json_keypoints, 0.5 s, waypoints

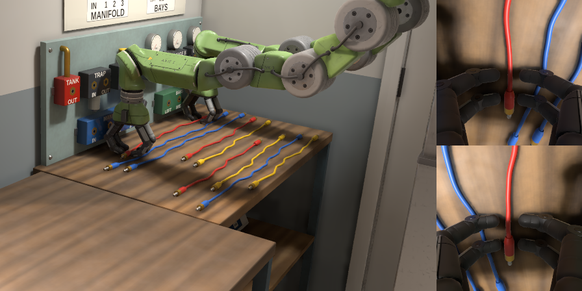R 669 -222 -2, 0 1 -100, 99 -15 0, 23, tips 18 -19 131, 18 19 131, -18 19 130, -18 -19 130. L 670 182 -1, -1 0 -100, -99 -16 1, 23, tips 18 19 131, 18 -19 131, -18 -19 130, -18 19 130. Base. Camera -218 1524 589, 40 -86 -32, -89 -45 9
{"right": {"points": [669.6, -223.2, 118.0, 648.3, -218.7, -2.0, 690.4, -225.0, -2.1], "thumb": [18.4, -19.3, 131.1], "index": [18.4, 19.2, 130.8], "middle": [-18.4, 18.8, 130.4], "ring": [-18.4, -18.8, 130.3]}, "left": {"points": [670.8, 181.4, 119.3, 649.1, 178.1, -0.5, 691.0, 185.1, -0.8], "thumb": [18.4, 19.2, 130.6], "index": [18.4, -19.4, 130.8], "middle": [-18.4, -18.9, 130.3], "ring": [-18.4, 18.8, 130.3]}, "base": [0.0, 0.0, 0.000]}

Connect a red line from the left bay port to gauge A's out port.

{"right": {"points": [668.2, -223.5, 115.2, 649.6, -219.4, -4.8, 687.6, -225.0, -4.8], "thumb": [18.4, -16.2, 130.9], "index": [18.4, 16.2, 130.8], "middle": [-18.4, 16.8, 131.4], "ring": [-18.4, -16.6, 131.0]}, "left": {"points": [668.9, 181.6, 115.6, 650.5, 178.0, -4.5, 688.3, 184.5, -4.3], "thumb": [18.4, 16.1, 130.6], "index": [18.4, -16.3, 130.7], "middle": [-18.4, -16.9, 130.3], "ring": [-18.4, 16.7, 131.0]}}
